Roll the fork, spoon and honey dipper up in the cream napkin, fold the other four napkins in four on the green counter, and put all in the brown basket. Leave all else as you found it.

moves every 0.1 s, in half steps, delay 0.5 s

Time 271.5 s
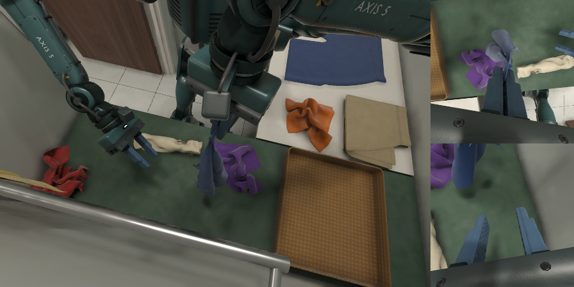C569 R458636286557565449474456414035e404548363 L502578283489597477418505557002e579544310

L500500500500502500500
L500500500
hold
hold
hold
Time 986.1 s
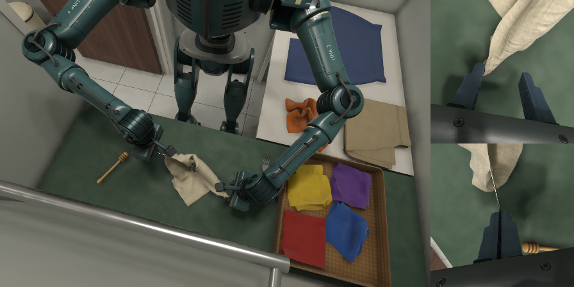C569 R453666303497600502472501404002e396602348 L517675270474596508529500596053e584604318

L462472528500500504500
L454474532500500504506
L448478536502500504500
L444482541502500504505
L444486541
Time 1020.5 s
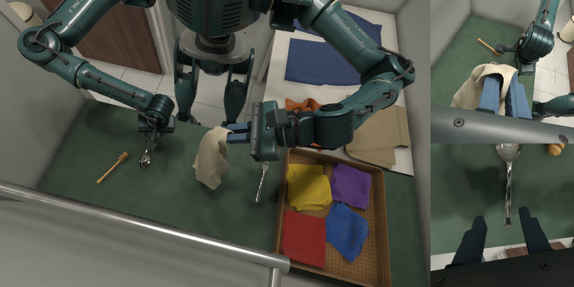C569 R448669321470595506406472482044e398597345 L502599291413547511513500599008e607594329

R506490486502482488503
R504494490502486492500
R502496492502490494500
R500496496
hold
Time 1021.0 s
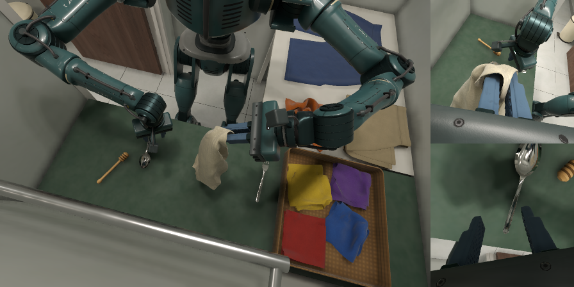C569 R450665316482598504409485460047e395595347 L502599291413547511513500599008e607594329

hold
hold
Re500510502
R502500500e498530508
Re502552512
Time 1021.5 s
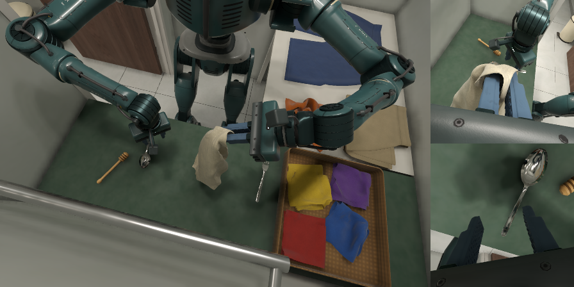C569 R451664315487599504412490453050e394595348 L502599291413547511513500599008e607594329

Re504562516
R500502500500498500500e506562518
Re510560518
Re514560518
Re518558518
Re518552516
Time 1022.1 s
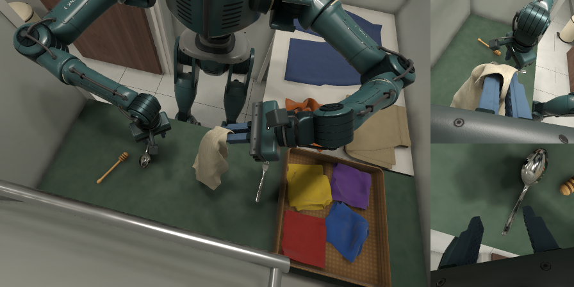C569 R451664315487599504412490453050e394604351 L502599291413547511513500599008e607595329

R500500500
Re506512504
hold
L500500502
hold
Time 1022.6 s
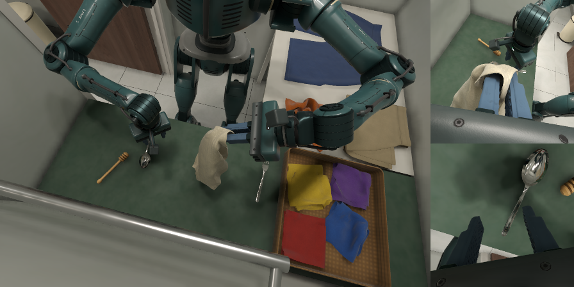C569 R451664315487599504412490453050e398620355 L502599291413547511513500599008e607595329

R502500500498500500503 L500498500500498500500
R506496500494500496500 L498494496500492500500
R512494502490498490505e486492508 L498488494500486500500
R520492504486496486500e480494514 L496480492500478500500
R524488504482496482505 L494476492500472500500
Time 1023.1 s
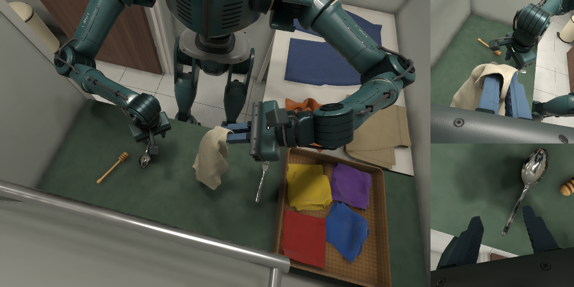C569 R451664315487599504413490453050e399621356 L502599291413547511513500599008e607594329

R526488504480496480500 L494478490500470500500
R526488502478496480505 L494478488500470500500e512472508
R524488500478496480500 L494482488500470500500
R524490500480496480503 L494486490500470502500
R520492498482496484500 L494490490500470502500
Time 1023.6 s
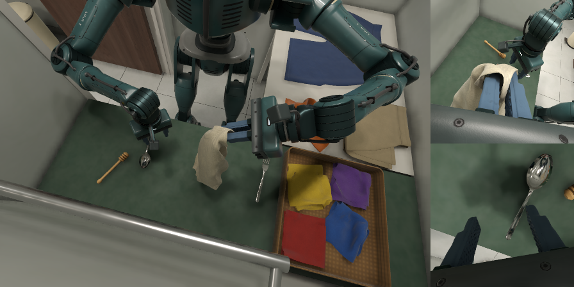C569 R454663315494600495413493452062e395621359 L502596290412547500500500600008e610591331

R518492498486498488500 L496494490500470500500
R518492498488500492500 L496496490500470500500
R516492498490500494500 L494498490502470500500
R516492500492500494500 L492498490502470500500
R514492498492500494504 L492498490500472500500
